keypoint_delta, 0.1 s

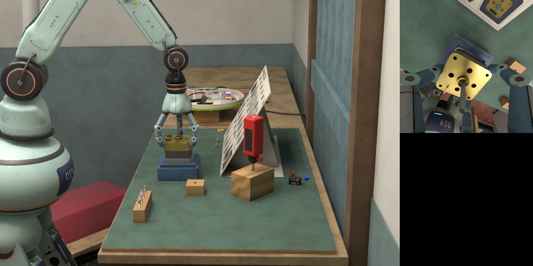R -80 568 1781, 0 100 -1, -6 -1 -100, 90, tips 0 -53 146, 45 28 147, -45 28 147. Base. Camera 693, -1 29 96, 100 2 0

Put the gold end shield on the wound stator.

R500500500499501485501501514t500511500i480492497m519492497 B500500500
